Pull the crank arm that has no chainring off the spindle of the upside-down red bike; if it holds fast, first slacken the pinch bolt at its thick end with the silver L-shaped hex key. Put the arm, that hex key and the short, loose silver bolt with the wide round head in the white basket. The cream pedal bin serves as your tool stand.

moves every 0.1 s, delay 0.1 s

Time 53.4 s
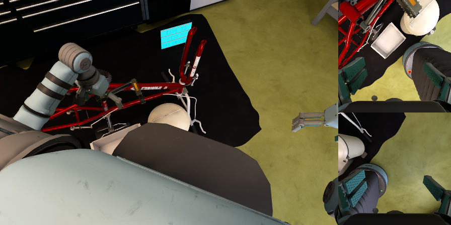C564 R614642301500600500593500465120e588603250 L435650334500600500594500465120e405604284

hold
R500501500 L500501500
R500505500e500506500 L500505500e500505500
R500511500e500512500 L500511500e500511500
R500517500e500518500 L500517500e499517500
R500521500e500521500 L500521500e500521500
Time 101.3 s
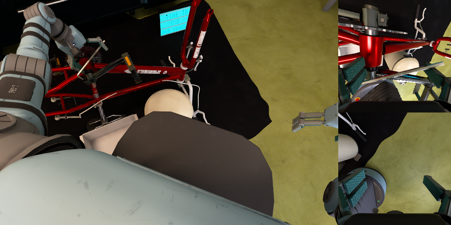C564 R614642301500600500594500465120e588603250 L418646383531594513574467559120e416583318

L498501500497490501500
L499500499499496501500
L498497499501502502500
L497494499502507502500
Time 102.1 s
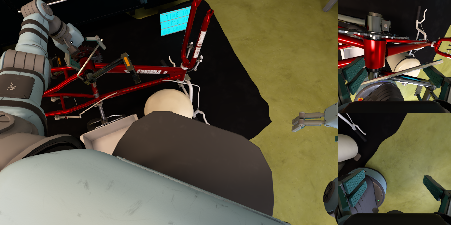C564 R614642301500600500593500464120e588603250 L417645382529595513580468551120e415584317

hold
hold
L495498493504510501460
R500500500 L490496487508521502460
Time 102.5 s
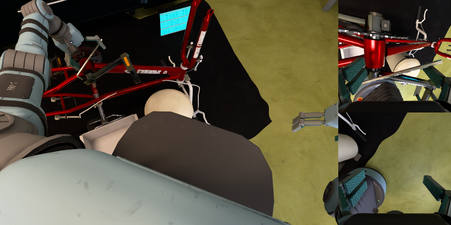C564 R614642301500600500593500464120e588603250 L417644382529595513580468551120e415584317

L489497485511531503460
L492499486512537504460
L495500489513542506460
L497501491513544507460
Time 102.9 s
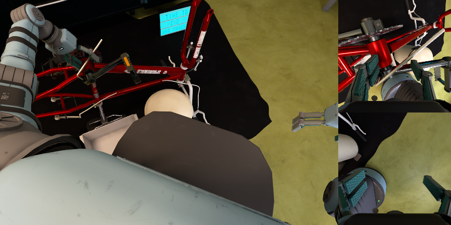C564 R614642301500600500594500465120e588603250 L413643376530594515595469503063e407587310

L498502492514545507462
L499501494513542506460
L499500496508527504500
L499500498502510501500
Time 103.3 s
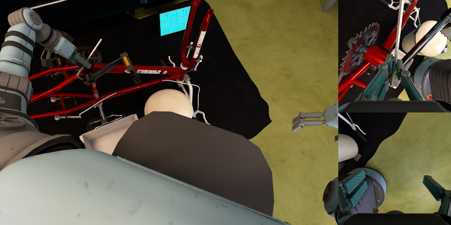C564 R614642301500600500594500465120e588603250 L412644374530594515580483442005e404588306

hold
hold
hold
L499498499500499498500
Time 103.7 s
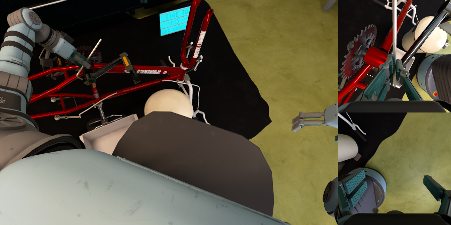C564 R614642301500600500594500465120e588603250 L412644374531594514577484439004e404588306

L498495498501499496500
L497493498
L498492498500499499500
L498493498
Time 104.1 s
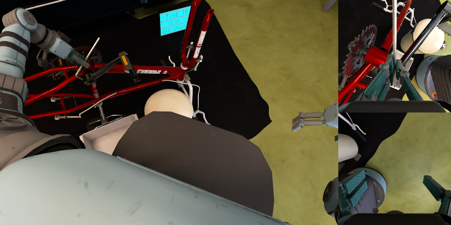C564 R614642301500600500594500465120e588603250 L411642373534593516577482439004e403587305

L499495499
hold
hold
hold
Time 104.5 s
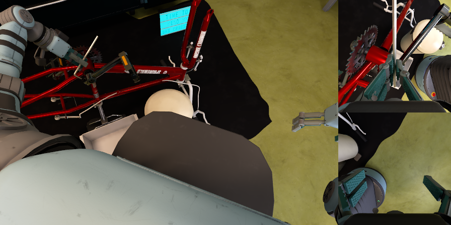C564 R614642301500600500593500465120e588603250 L411641373535593516577482439004e401586305

hold
L502500497503506502500
L504500495506512503500
L506499493509519504500
L508499491510523504500
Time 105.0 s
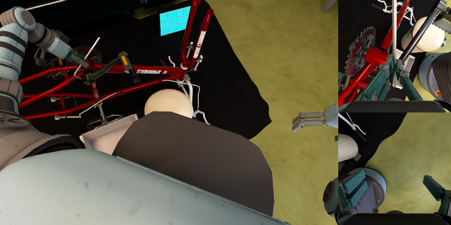C564 R614642301500600500593500465120e588603250 L412641372533593517572487432004e400586302

L508499488510525504500
L507499487510526504500
L506499487510526504500
L505500487510526504500
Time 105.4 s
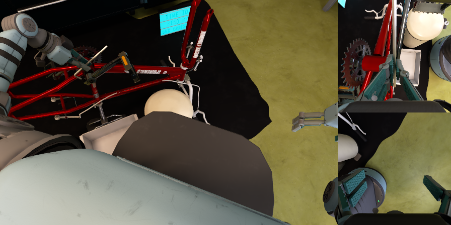C564 R614642301500600500594500465120e588603250 L415640368533592519545503411004e394586296

L503501487509525504500
L502502487509525505500
L501502489508521504500
L500503492506516502500
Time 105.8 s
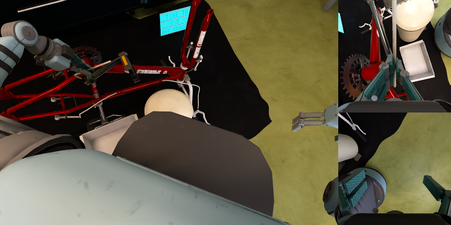C564 R614642301500600500594500465120e588603250 L416641362534592520504520402004e388582290

L500502496503508501500
hold
hold
hold
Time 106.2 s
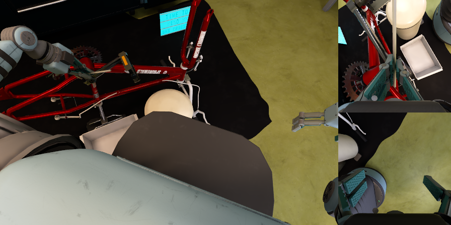C564 R614642301500600500594500465120e588603250 L416642360535592521494524403004e387581289

L500500499
L500501499499501500500
L500502499
L501502500
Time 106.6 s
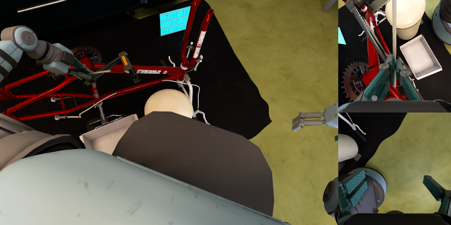C564 R614642301500600500594500465120e588603250 L416642360535592519493523403004e388582290

hold
L501500500
hold
L500501500
L500501500
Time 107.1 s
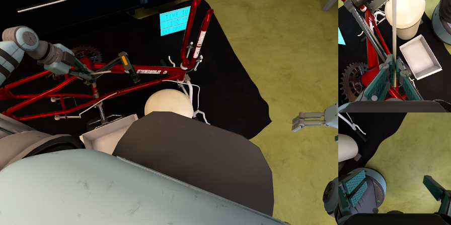C564 R614642301500600500594500465120e588603250 L417643360535592519493523403004e388582290

hold
L500500501
L501500501
L501501501
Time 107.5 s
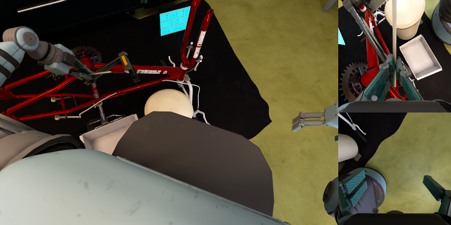C564 R614642301500600500594500465120e588603250 L417643360535592519493523403004e388583290

hold
L500501500
L500501500
L500501501
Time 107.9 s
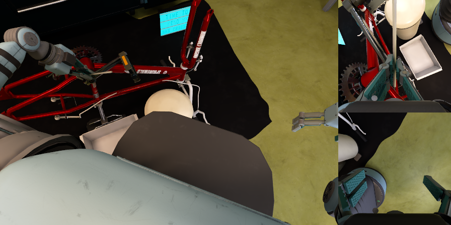C564 R614642301500600500594500465120e588603250 L417644360535592519493523403004e389583290

hold
hold
L500501500
L501501501
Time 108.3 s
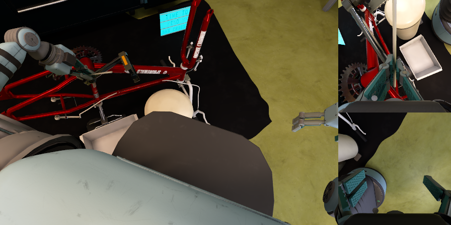C564 R614642301500600500593500465120e588603250 L417644360535592519493523403004e389584290

L502501501499500504500
L504501502497500508500
L505501503496500509500
L505501503496500508518
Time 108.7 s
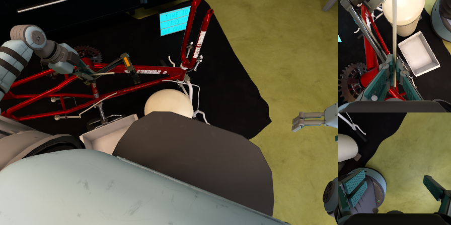C564 R614642301500600500594500465120e588603250 L418644360527595516491519402004e391586291

L503501502498500505500
hold
hold
L501500500499498499512
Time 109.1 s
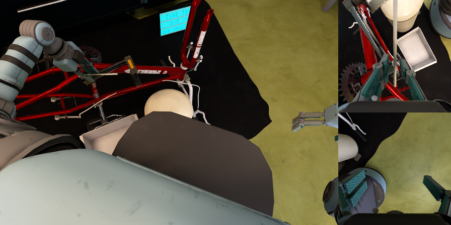C564 R614642301500600500594500465120e588603250 L419644361521597514490516402024e396590294

L502497500495485496500
L504495501491471493529
L507496501489461493500
L511499501489457494540
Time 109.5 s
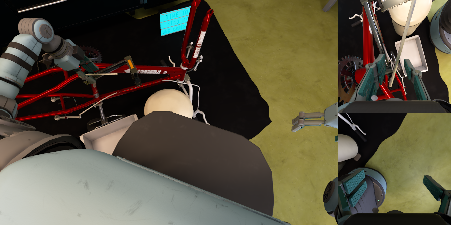C564 R614642301500600500594500465120e588603250 L420643361524597511519507402052e397590295

L514501501489456494538
L516502501489458494540
L514503501490462495528
L511504500492470496500
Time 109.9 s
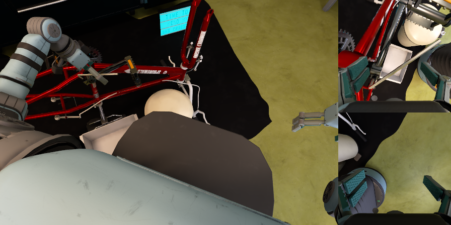C564 R614642301500600500594500465120e588603250 L427644362524596511578487438120e401594297

L507505500496483498500
L504506501
L501505501
hold
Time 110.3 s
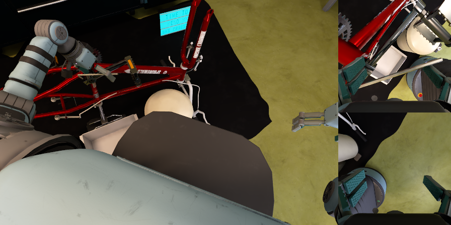C564 R614642301500600500594500465120e588603250 L429646362524596511586484451120e403596297

L500500499500500500500
hold
hold
L500500500498492499500
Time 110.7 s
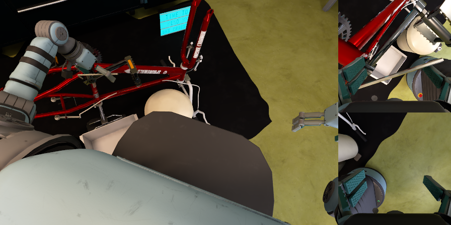C564 R614642301500600500594500465120e588603250 L429646362524596511586484451120e403596297

L500500502496483499500
L499499511494474498500
L497498519492467496500
L495499523491463496500
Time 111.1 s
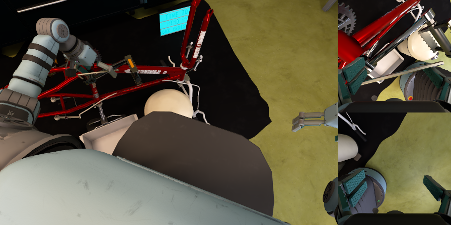C564 R614642301500600500594500465120e588603250 L428646366524596510595479478120e407596301

R500500500 L493500523491463496500
L490500522492464497500
L488500521493464497500
L486501520493464498500
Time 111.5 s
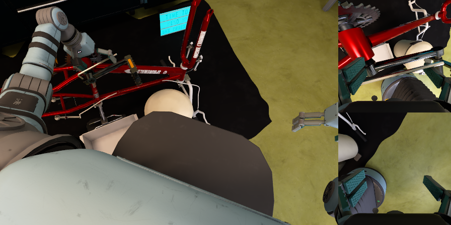C564 R614642301500600500594500465120e588603250 L425646375525596509594474519120e414592310

L483502519493464498500
L481502517493465498500
L481503514493468498500
L487502508495477499500
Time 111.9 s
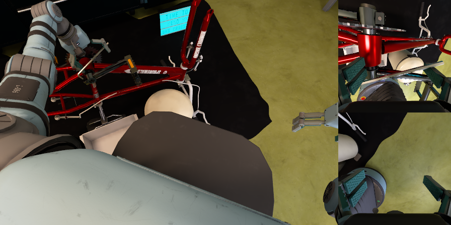C564 R614642301500600500594500465120e588603250 L420646382525596510580473553120e417586316

L494500503498489501500
L498497500501501502500
L499494499503509503500
L499495500502507502500
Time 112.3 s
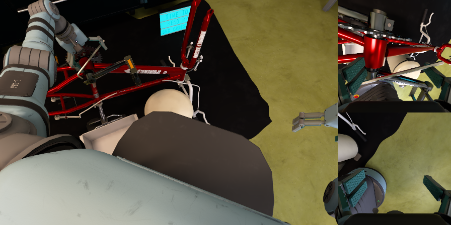C564 R614642301500600500593500465120e588603250 L418646383524596511577474558120e418583319

L499498500
hold
L500500500500500500500
hold
hold
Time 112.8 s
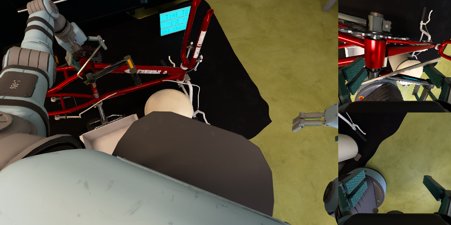C564 R614642301500600500593500465120e588603250 L417645383524597511580474554120e418583319

L496498495502510501469
L493496491505521502460
L492496489508531503460
L493498489509537504460
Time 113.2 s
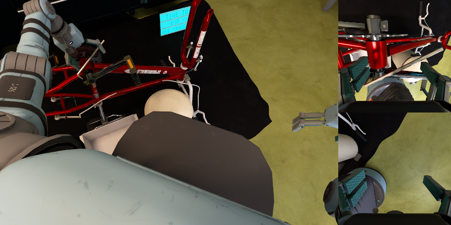C564 R614642301500600500593500465120e588603250 L415644381523597511590474535103e415585316

L495499489510542505460
L496500489510545505460
L497501490510545505466
L497501491510542505460
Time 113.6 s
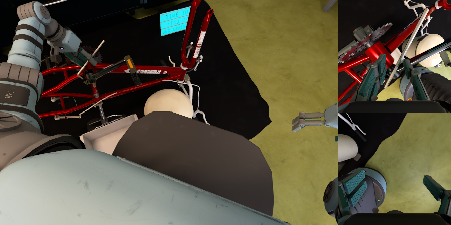C564 R614642301500600500594500465120e588603250 L413644376523597511591482463021e409588310

L498501494506527503500
hold
hold
L499500499499499500500
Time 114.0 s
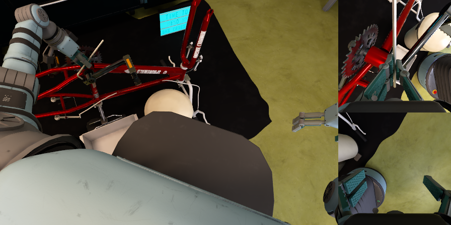C564 R614642301500600500594500465120e588603250 L413644375524596511580487441004e407588308

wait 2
L499498498
L499497498
L498495498
L498494498
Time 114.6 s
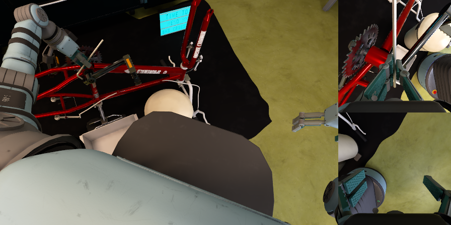C564 R614642301500600500594500465120e588603249 L413644374524596511580487441004e407588308

L498494498
L499494499499500500500
hold
R500500500 L500499500
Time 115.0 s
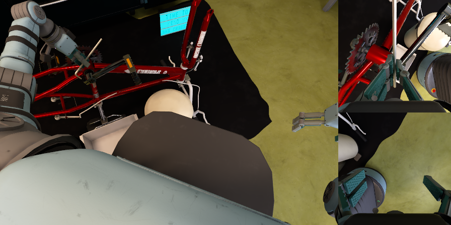C564 R614642301500600500594500465120e588603250 L412641374523597510580487441004e406587309

hold
hold
L504499498504507502500
L508498496507516504500
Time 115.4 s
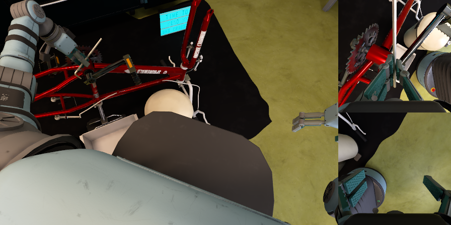C564 R614642301500600500593500464120e588603250 L412641374523597510579487441004e407587309

L510498491508524504500
L510499488508530503500
L509499486509533503500
L507500484508533503500
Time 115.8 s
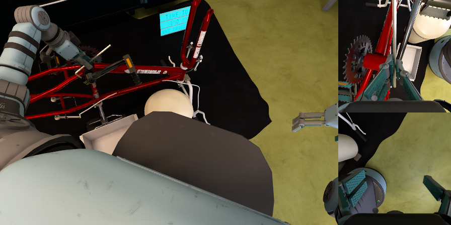C564 R614642301500600500594500465120e588603250 L417641369522596515547503412004e401590301

L505500483508534504500
L504501483508534504500
L502501482508534503500
L499502483508534503500
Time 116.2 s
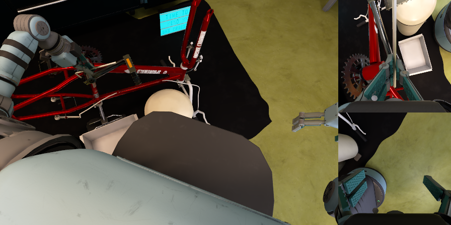C564 R614642301500600500594500465120e588603250 L418641362523596516500517401004e394587294

L496502483509534504500
L494503483509533504500
L493503484508533504500
L491504486508534504500
